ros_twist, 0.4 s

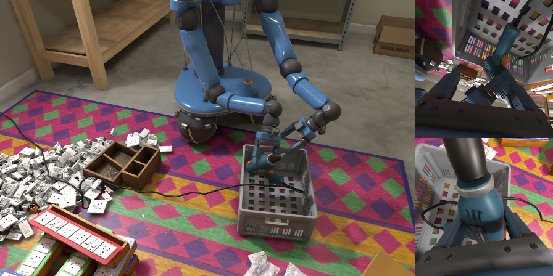R 643 -131 247, 45 -41 -79, -32 -90 28, 74. L 623 -5 287, -31 -59 -74, 93 -36 -10, 89. Camera 1375 -770 1165, -69 35 -64, 45 89 0

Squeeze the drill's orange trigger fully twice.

right_twist: {linear: {x: 0.000, y: 0.000, z: 0.000}, angular: {x: 0.00, y: 0.00, z: 0.00}}
right_gripper: {position: 0.063}
left_twist: {linear: {x: 0.000, y: 0.000, z: 0.000}, angular: {x: 0.00, y: 0.00, z: 0.00}}
left_gripper: {position: 0.089}
